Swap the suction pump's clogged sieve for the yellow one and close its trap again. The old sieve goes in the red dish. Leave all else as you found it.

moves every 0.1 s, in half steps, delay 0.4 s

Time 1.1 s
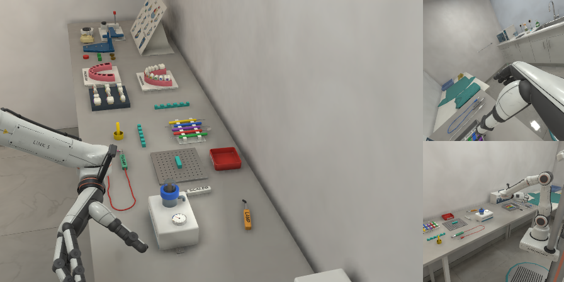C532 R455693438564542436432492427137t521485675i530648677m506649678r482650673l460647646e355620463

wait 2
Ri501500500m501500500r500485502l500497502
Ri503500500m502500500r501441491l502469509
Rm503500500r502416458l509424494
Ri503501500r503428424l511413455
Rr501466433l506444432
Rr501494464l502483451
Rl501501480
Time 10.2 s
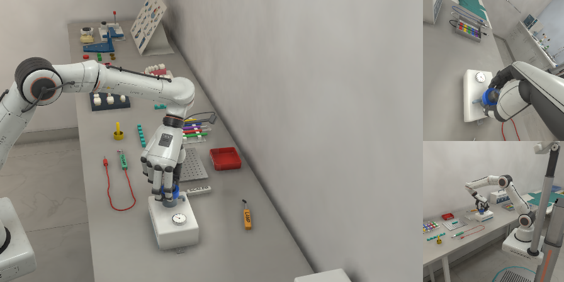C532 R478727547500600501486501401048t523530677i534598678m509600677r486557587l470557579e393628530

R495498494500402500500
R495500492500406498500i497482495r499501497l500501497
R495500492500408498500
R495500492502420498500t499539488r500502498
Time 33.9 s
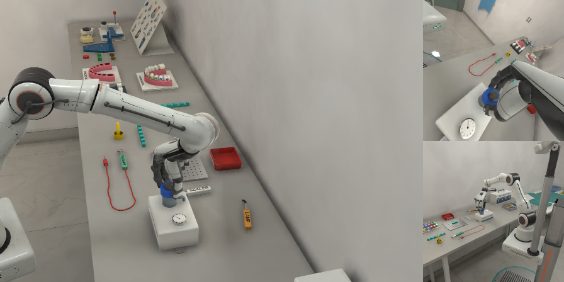C532 R478725547501600501439500579049t522531677i534600678m508601677r486561579l469560572e403631510

Rt501500500i500500501m500499500
R498498500500502500500t500499500i500501500m500501500
R498500500500506500500t500499500i500501500m500501500
R500500498500518500500t500499499i500502499m500502499
R498498498500534500500t500498500i500503500m500503500
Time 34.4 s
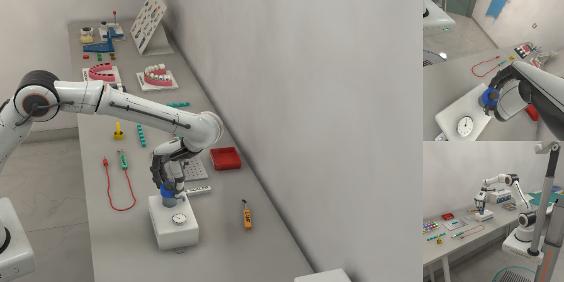C532 R478725547500600500437500578050t522530677i534601679m508602678r486561579l469560572e404631510

R496498498500560500500t500495500i500507499m500506500r500498505l501498505
R496496500500584498500t500496500i499505499m500504500l500498504
R498496498502596498500t500498500i499503500m500501500r500497510l501497508
R498494498502598496500i499500500r500499506l500499505
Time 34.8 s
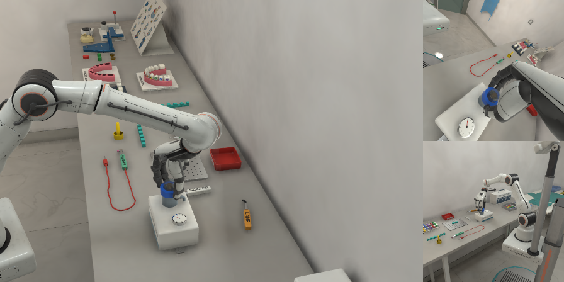C532 R478725547499600500449500586055t522528676i534604678m508605677r486561579l469560572e401629509

R496496498502594496500t500501500i500499500m501499500r500500505l500500505
R496496500502586496500i500499500r500500503l500500502
R496496498500578496500r500500503l501500502
R496496500500568496500l501500502
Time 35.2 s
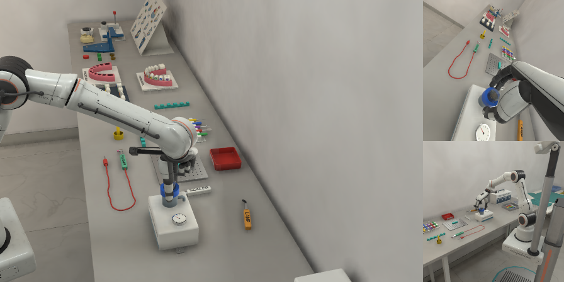C532 R478725547498600499515501599063t522524676i534609678m508608678r486558588l469556580e384619505

R498496500500558496500r500499502l501500502
R498498498498548498500l500499502
R498498500498542498500r500499502
R498498500500536496500l500499501
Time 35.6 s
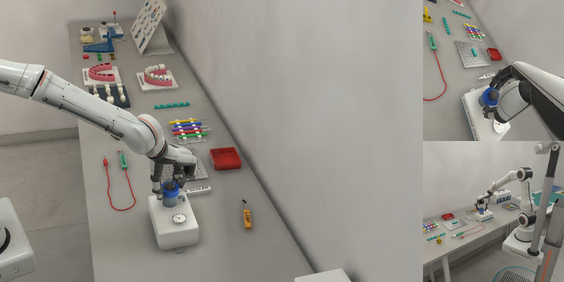C532 R478724547498600500568501573062t522525676i534608678m509607678r486558592l469557582e368613505

R498498500500532498500
R498498500498528498500l501500500
R500498500498526498500
R498498500498526500500
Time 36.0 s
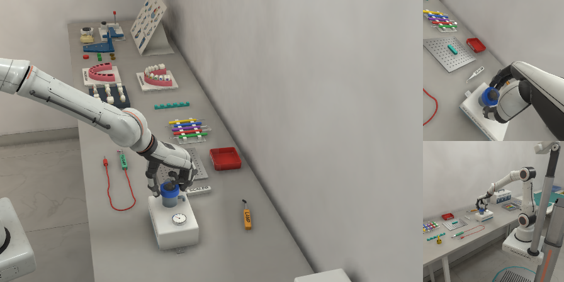C532 R478724546499600501589500546062t522525676i534608678m509607678r486557594l469556584e361612506

R498498500498528500500
R500498500500528500500
R500498500500532500500
R500498498498536500500
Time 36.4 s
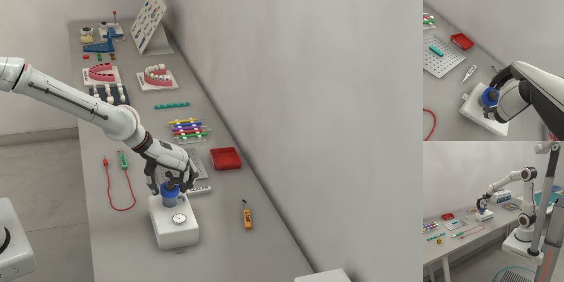C532 R478724547499600501596500526062t522525676i534608678m509607678r486557594l470556585e359611506

R498498498498542500500
R500498498498550498500
R500498500498566498500
R500498500498584500500
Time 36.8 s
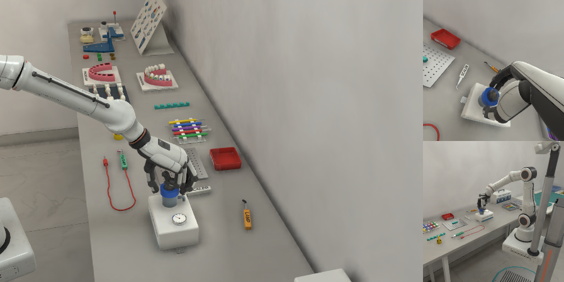C532 R478724547499600501600501502062t522525676i534608678m509607678r486557594l470556584e359611507

R500498500498592502500
R500500500498596502500
R498500500498598502500
R498500500498598502500
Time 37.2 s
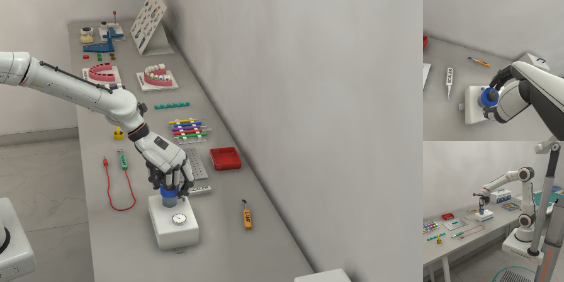C532 R478724546501600501589500454062t522525676i534608678m509607678r486557594l470556584e364613512

R498502502500588502500
R498502502500574504500
R496502500500546504500
hold
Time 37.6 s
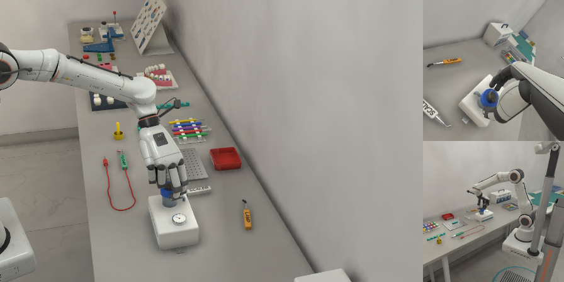C532 R478723546502600500534500406062t522525676i534608678m509607678r486557594l470556584e380619524

hold
hold
hold
hold
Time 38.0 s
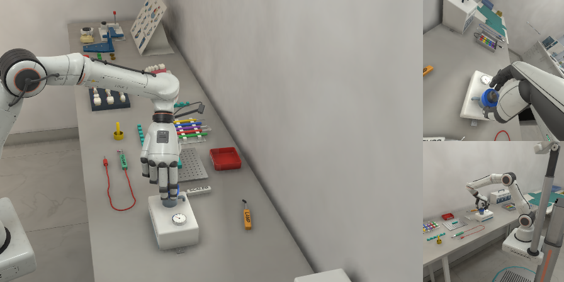C532 R478724547501600500498500400062t522525676i534608678m509607678r486557594l470556584e389625528

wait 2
R500500496
hold
R498498498
hold
Rt500504500i500496500m500497500
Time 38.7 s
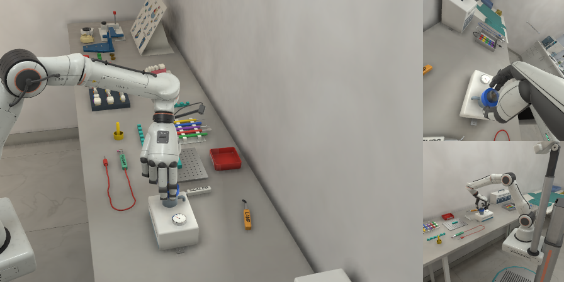C532 R478724547500600500498500400062t522525676i534608678m509607678r486557594l470556584e389626528

Rt500505500i500495500m500496500
Ri500495500m500496500
R500500498500498500500t500499500i500495500m500496500
R500500498500494500500i500495500m500496500
R498498498500488500500i500499500m500496500
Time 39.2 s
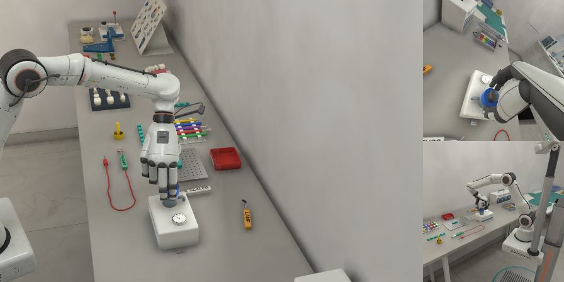C532 R478724547500600500498500400058t522526677i534606678m509606678r486557594l470556584e389625528

R498498498500470500500t500510499i500496499r500500499
R498496498500436500500t501525495i499490497m499492497r500500496l500501497
R498496498500410500500t502537491i498482496m499485495l501500496
R498496496500402498500t503538490i498482496m499483494r500500496l501501496
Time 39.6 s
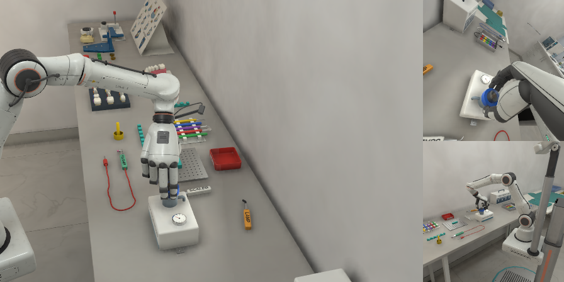C532 R478724547500600500502500400054t522526677i534601678m509601678r486557594l470556584e388625528

R498494496502402498500t502538489i498480495m500482494r500500496l501501496
R498494496502404498500r500500496
R498494496500408498500r500500496l500501497
R496494496502420498500r499501496l500501497
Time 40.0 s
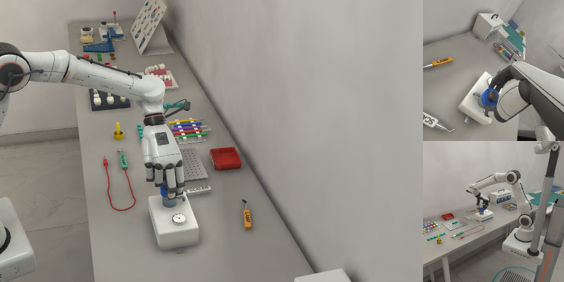C532 R478724547499600500552500414049t522530676i534599678m508600677r486557591l470556581e374617520

R496496496502434498500
R496494496502446498500r500501496l500501497
R496494496502456500500
R498494496502462500500t501537490r500501497l500501497
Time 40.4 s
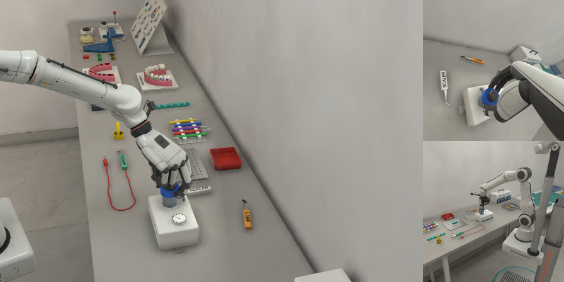C532 R478724547499600499595501469048t523530676i535600678m509600677r486557586l470557577e362612510

R498494496502466500500
R498494496502470500500r499502498
R498494496502472500500
R498494496502472500500
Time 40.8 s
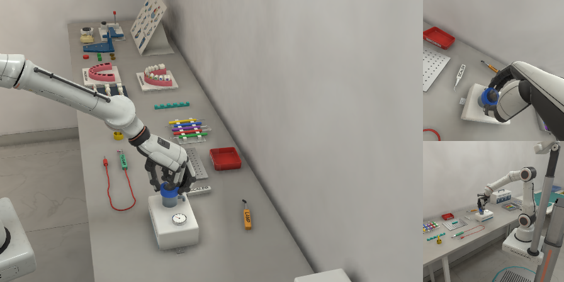C532 R478724547500600499600500508048t523531676i535600678m509600678r486558582l469559574e359611507

R498494496502472500500r500502499
R498494498500470500500
R498494498500468500500
R498494496502464502500
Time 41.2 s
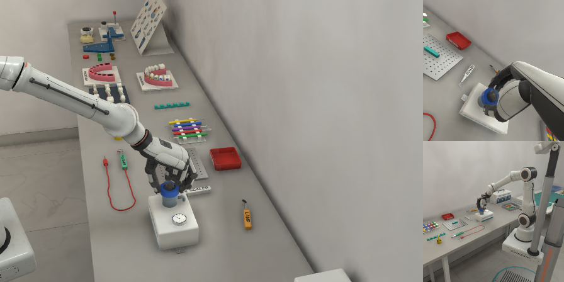C532 R478724547500600500595500531048t523531676i535600678m509600678r486560580l469559572e359611506

R498492496502460502500
R498492498502452500500
R498492498502444500500
R498492498502436502500
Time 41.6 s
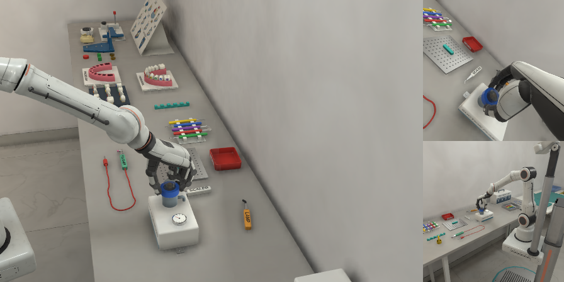C532 R478724547500600499585500553048t523531676i535600678m509600678r486561579l469559572e362612506

R498492498502426502500
R500492498500418502500
R500492498500410502500
R500492496500404504500
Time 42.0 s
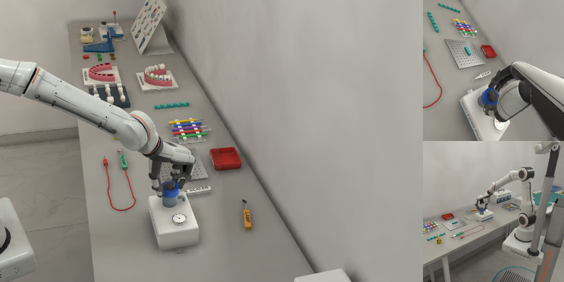C532 R478724547501600499558500581048t522531676i535600678m509601678r486561579l469559572e371614505

R500490496500400504500
R500494498500412504500
R500500500498428504500
R500500500498452504500
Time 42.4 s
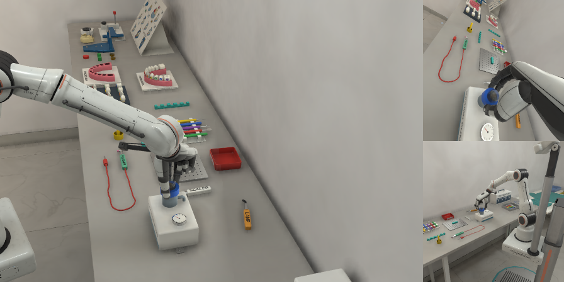C532 R478724547502600499498501600048t521531676i535600678m509600678r486561579l469559572e389621506

hold
hold
hold
hold
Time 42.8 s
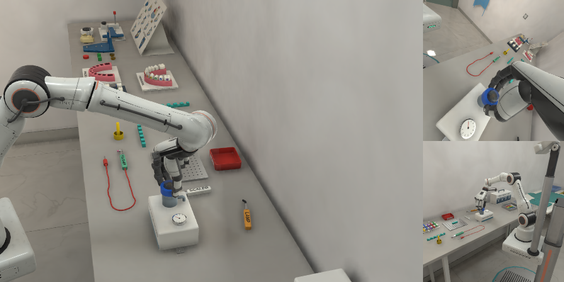C532 R478723547502600500440501580048t521531676i535600678m509600678r486561579l469559572e402630510

R498488498
R496474498
R498458498
R500450500
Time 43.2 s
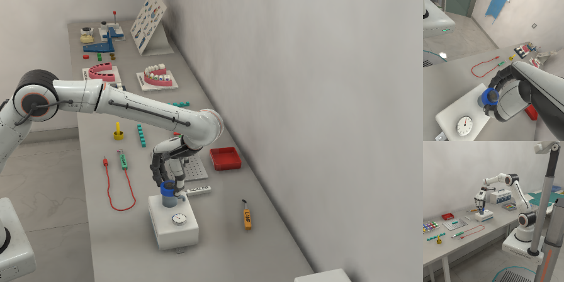C532 R478723547500600500437500578048t521531676i535600678m509600678r486561579l469559572e403631510

R508444501500504500500
R522444504500510500500
R553472511500516500500
R584504516500520500500
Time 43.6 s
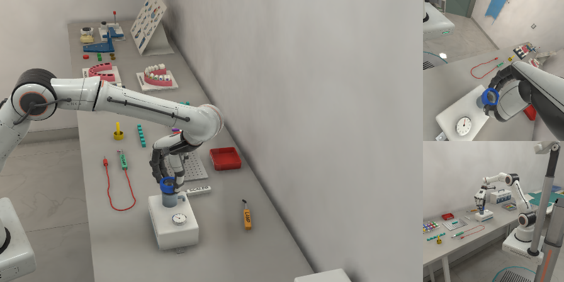C532 R478717546500600500438500578048t521531676i535600678m509600678r486561579l469559572e402630510

R596528517500522502500
R594540517500522500500
R580560516500522496500
R563576512502522496500
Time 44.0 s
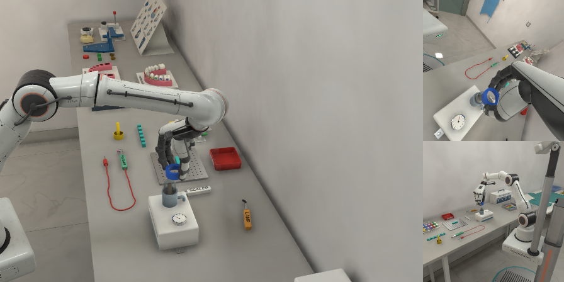C532 R487708548500600500445500583048t521531676i535600678m509600678r486561579l469559572e409636510

R547586508502522496500
R535594505502520496500
R520586504501518494500
R510576503501516494500
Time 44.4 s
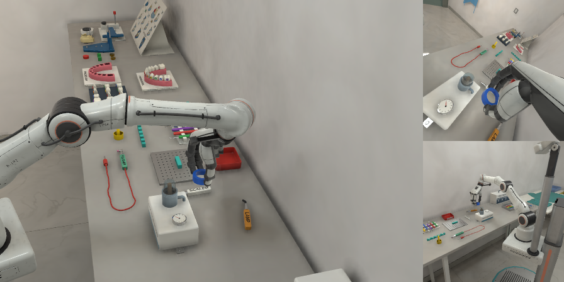C532 R506719552498600499459500591048t521531676i535600678m509600678r486561579l469559572e423654511

R502558502502512496500t503537490i496479495
R500552500502510498500
R500540500
R498532500
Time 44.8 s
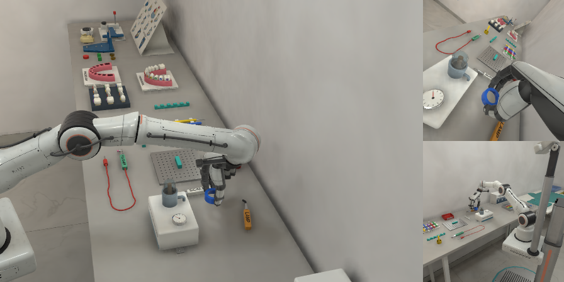C532 R512738553498600499473500596048t521531676i535600678m509600678r486561579l469559572e425658511

R498522500
R498516498500500498500
R498508498
hold
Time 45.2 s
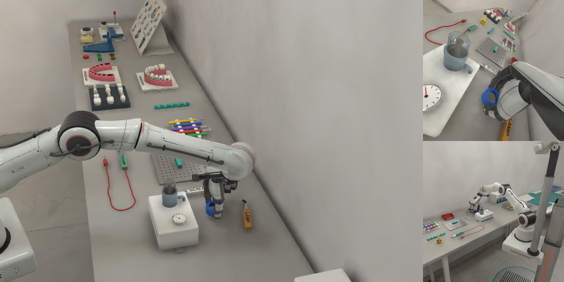C532 R513749553499600500479500598048t521530677i534600678m509600678r486561579l469559572e426659511

hold
hold
hold
R498496502
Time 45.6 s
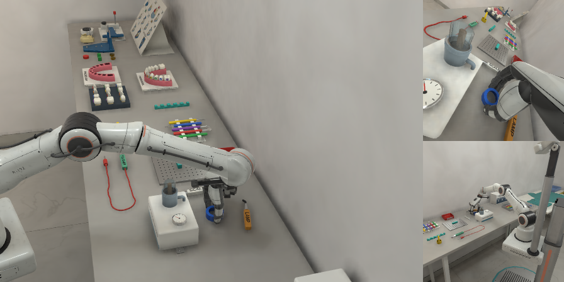C532 R513752553500600500479500598048t521530677i534600678m509600678r486561579l469559572e426659511

hold
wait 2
Rt502519496i499489498m500490497
R498498500500498500500t501500500i500499500m500499500
Rt500499500i500501500m500501500
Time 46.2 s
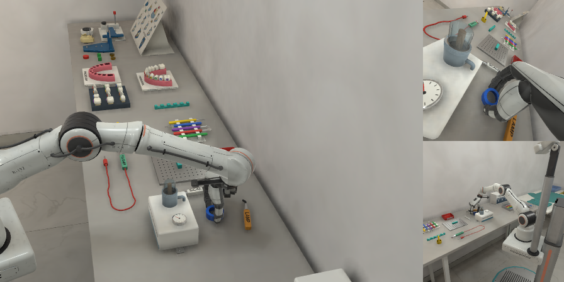C532 R513752553500600500479500598049t521530677i534600678m509600678r486561579l469559572e426659511

R498496500t499499500i500502500m500502500
R498484498t499499500i500502500m500503500
R498468498t500498500i499503500m500503500
R498452500t500493500i499509500m500509500r500498505l501498504
R498442500500502500500t500495500i500508500m500507500l500498504
R496452500t500497500r500497510l501497508
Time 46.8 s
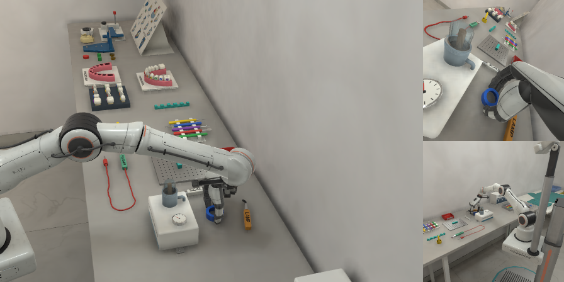C532 R513751553499600500478500598054t522527677i534602678m509602678r486561579l469559572e426659511

R496470498l500499505
R498488500t500501500r500500505l500500505
R498494500i500499500r500500503l500500502
Rr500500503l501500502
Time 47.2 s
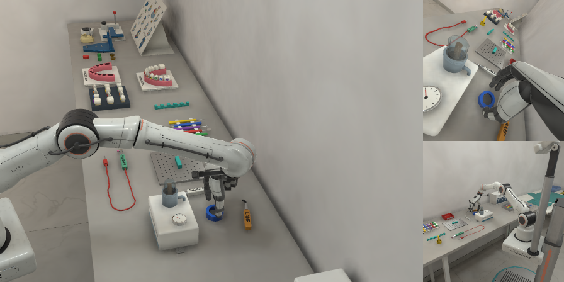C532 R513741553500600500479500598067t521522677i534610678m509610678r486559584l469557576e424655511

Rl501500502
Rr500500502
Rt500496501i499506501m500494497l500500501
Rt500484502i496519502m498471482
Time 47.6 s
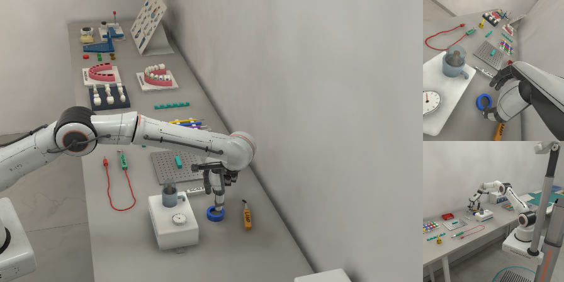C532 R513739553499600500479500598066t521523677i534610678m509610678r486558591l469556582e424655511

Rt500473501i492526501m498459460
Rt500469498i492529497m500461440l501499501
Rt500477496i492520495m501481449r500499501
Ri497512497m501494475
Ri497504499m501498491
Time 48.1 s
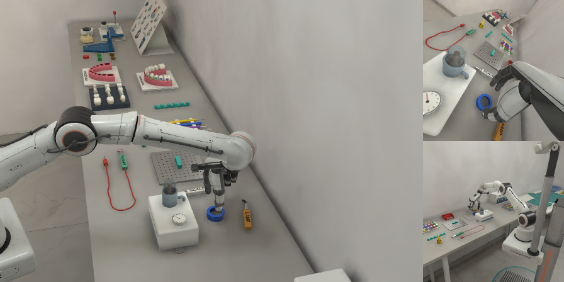C532 R513739553499600500479500598073t521513679i531623680m508591667r486558593l469556583e424655511

Rm501499495
Rt500502501i498496501
R498490500t500512502i499488502
R498480500t500517501i500488501
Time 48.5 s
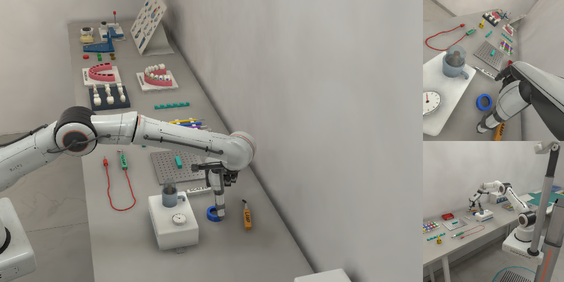C532 R513739553499600500479500598099t521485675i523649676m508562611r486557594l470555584e424655511

R490460497499504494500i500492500
R476440496501510488500t500510499i500496498
R457436494502512484500t500510500i500493499
R441450492502512482500t500514500i500490499
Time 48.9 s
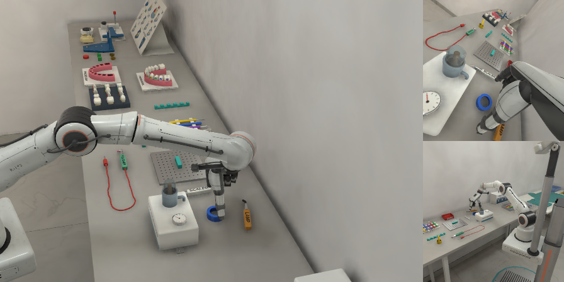C532 R513738553499600500479500598087t521492677i521637680m509561605r486557594l470555584e423655511

R433464488502512484500t500514501i500489500
R429466489502512484500t500512500i500488500
R424466487502514484500t500510500i500487500
R418462488502514482500t500499500i500494500
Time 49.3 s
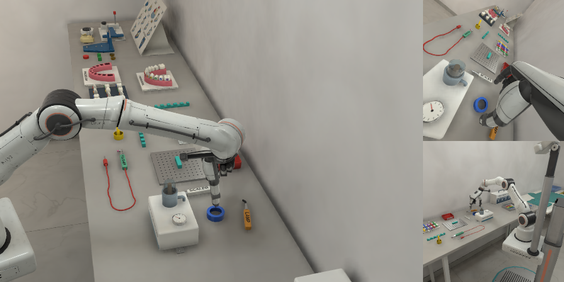C532 R507726552509600501486500599067t521507676i521629678m509561605r486557594l470555584e407635509

R416464488502514482500t500505500i500493500m500500499r500500498l500500499
R414464488502514482500t500498500i500499500m499500500r500500499l500500501
R425468489503512486500t500504500i500496500l500500501
R437474490503510488500t501507499i501492499m500500499l500501500
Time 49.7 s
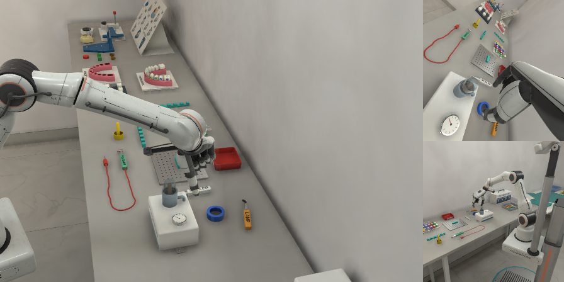C532 R493718550523597501497500600044t521522677i521613678m509561605r486557594l470555584e383618506

R459484494501508494500t500501500i500499500m500500501l501500500
R478490496500504498500t500501500i500501500l501500500
R490496499m500500501
R492498499500500500500
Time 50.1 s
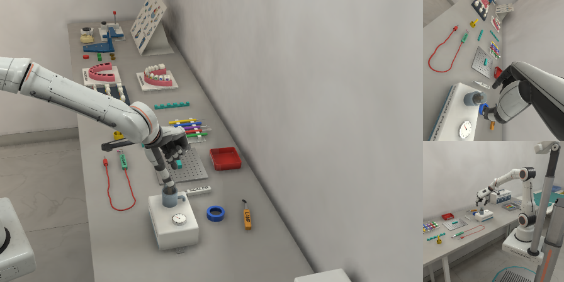C532 R477710547537593500507497600042t521523677i521609678m508561605r486557593l470555585e357611503

hold
hold
hold
hold
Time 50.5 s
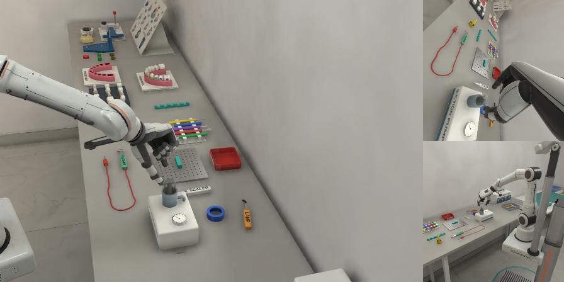C532 R472709547540592499510497599039t521525677i522608678m509561606r486557593l470556585e351611503

hold
R502506500t500505500i500497500
R508516499t500506500i500496500
R514530499i500496500
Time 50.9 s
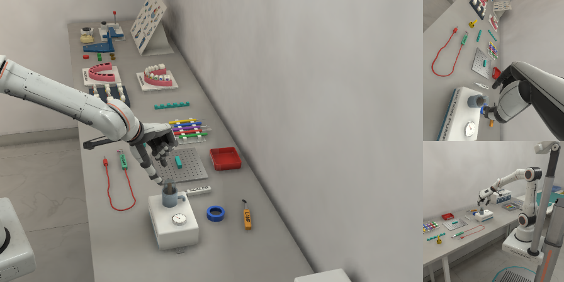C532 R472708547540592499510497599039t521525677i522609678m509561606r486557593l470556585e351611503

R518538500t500505500i500496500
R518538500t500504500i500496500
R516534498t500504500i499496500
R510526497t500504500i499496500
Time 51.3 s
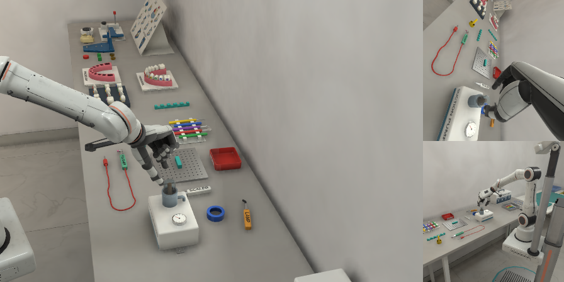C532 R473712547539592499510497599032t521530677i522605678m509561606r486557593l470556585e355611503

R506516499t500504500i499496500
Rt500504500i500495500
Rt500504500i500495500
Rt500504500i500495500
